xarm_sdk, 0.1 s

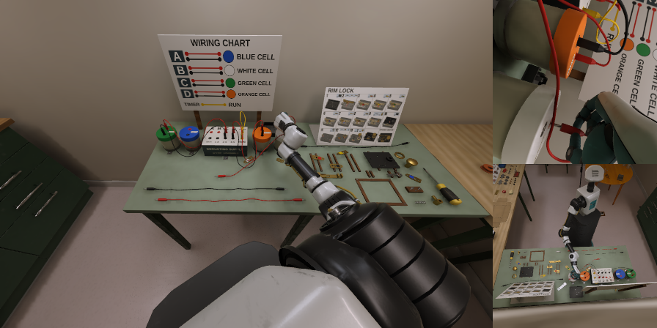R 541 -599 145, 37 -85 -36, 93 37 7, 0, tips 16 36 105, 19 56 107, 6 44 63, -10 42 56, -22 42 51. Base. Head -32 50. Camera 59 -46 657, 54 -34 -77, -54 -84 0
arm.set_servo_cartesian([541.2, -598.9, 145.1, 168.7, 68.4, 101.4])
arm.set_gripper_position(0)
arm.move_thumb(16.3, 36.3, 104.8)
arm.move_index(18.7, 55.6, 107.3)
arm.move_middle(6.3, 44.5, 62.7)
arm.move_ring(-10.0, 42.4, 56.0)
arm.move_little(-21.8, 41.8, 51.2)
base.move(0.0, 0.0, 0.0)
head.move(-32.4, 49.9)

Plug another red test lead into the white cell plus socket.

arm.set_servo_cartesian([540.8, -599.6, 150.3, 167.8, 68.6, 100.5])
arm.set_gripper_position(4)
arm.move_thumb(19.8, 50.6, 96.7)
arm.move_index(21.7, 40.8, 97.7)
arm.move_ring(-10.5, 41.9, 56.4)
arm.move_little(-21.2, 40.9, 52.0)
